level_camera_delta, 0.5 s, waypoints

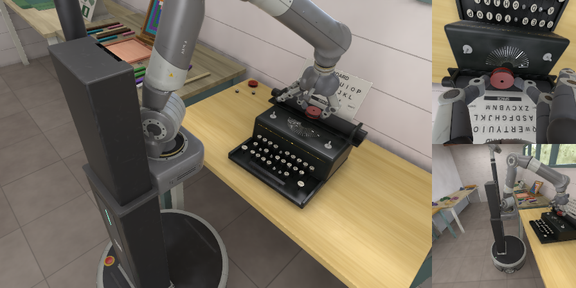R 360 551 809, 16 96 25, -76 -4 64, 48, tips 0 -41 176, 30 115 165, 0 30 178, -30 111 168. Base. Camera 784, 3 67 74, 100 -5 0

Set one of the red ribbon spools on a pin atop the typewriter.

R573524434500507499485t500504500i500501499m500496499r500500499 B500500500
